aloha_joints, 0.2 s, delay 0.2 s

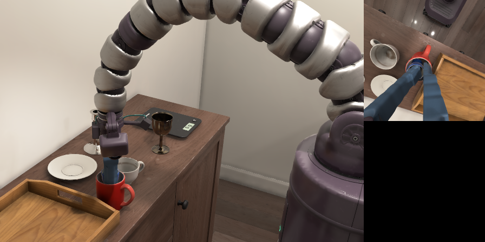R joints 2 22 -1 18 1 14 -36, 621 -10 899, 0 0 -100, -57 82 0, 10. Torso joints 335. Camera 18 954 1657, 35 -82 -45, -91 -42 6
[0.035, 0.381, -0.016, 0.313, 0.020, 0.250, -0.627, 0.08, 0.335]

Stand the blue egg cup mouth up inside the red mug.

[0.034, 0.396, -0.017, 0.311, 0.018, 0.236, -0.625, 0.02, 0.335]
